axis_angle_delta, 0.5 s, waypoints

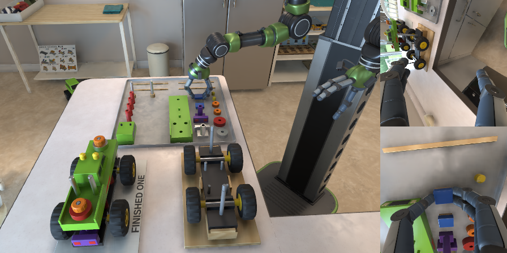R 398 -351 938, 0 0 -100, -81 58 0, 31, tips 0 -24 145, 12 24 146, -12 24 146. L 297 141 1100, 65 -24 -72, -68 25 -69, 126, tips 0 75 145, 12 -74 147, -12 -74 147. Base. Camera 1054 405 1567, -49 -61 -63, -78 63 0

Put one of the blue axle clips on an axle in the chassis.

right position: 0.5 0.7 1.8; gripper: 1.6; thumb: 0.0 1.1 -0.3; index: 0.0 -0.9 -0.3; middle: 0.0 -0.8 -0.3
left position: 0.1 0.1 0.0; rotation: 0.06 0.11 0.99 0.2
base: 0.0 0.0 0.0
